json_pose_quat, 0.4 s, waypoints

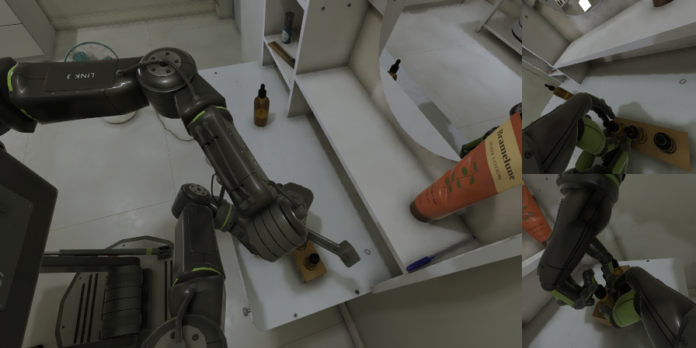R 550 17 38, 84 23 -48, 27 -96 1, 7, tips 16 32 123, 16 64 125, 7 44 65, -9 40 58, -21 40 52. L 553 16 73, 0 0 -100, -57 -82 0, 29, tips 15 -25 124, 24 -69 125, 6 -69 125, -10 -40 66, -21 -39 59. Base. Camera 428 -162 594, 13 50 -86, 98 -19 4
{"right": {"position": [0.550, 0.017, 0.038], "rotation": [0.066, -0.853, -0.121, -0.504], "gripper": 0.007, "thumb": [0.016, 0.032, 0.123], "index": [0.016, 0.064, 0.125], "middle": [0.007, 0.044, 0.065], "ring": [-0.009, 0.040, 0.058], "little": [-0.021, 0.040, 0.052]}, "left": {"position": [0.553, 0.016, 0.073], "rotation": [0.002, 0.954, -0.301, 0.000], "gripper": 0.029, "thumb": [0.015, -0.025, 0.124], "index": [0.024, -0.069, 0.125], "middle": [0.006, -0.069, 0.125], "ring": [-0.010, -0.040, 0.066], "little": [-0.021, -0.039, 0.059]}, "base": [0.000, 0.000, 0.000]}

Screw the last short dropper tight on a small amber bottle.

{"right": {"position": [0.550, 0.016, 0.036], "rotation": [0.066, -0.854, -0.121, -0.502], "gripper": 0.000, "thumb": [0.020, 0.074, 0.099], "index": [0.025, 0.020, 0.098], "middle": [0.007, 0.045, 0.062], "ring": [-0.010, 0.041, 0.057], "little": [-0.021, 0.041, 0.051]}, "left": {"gripper": 0.021, "thumb": [0.015, -0.028, 0.124], "index": [0.024, -0.064, 0.125], "middle": [0.006, -0.064, 0.125]}}
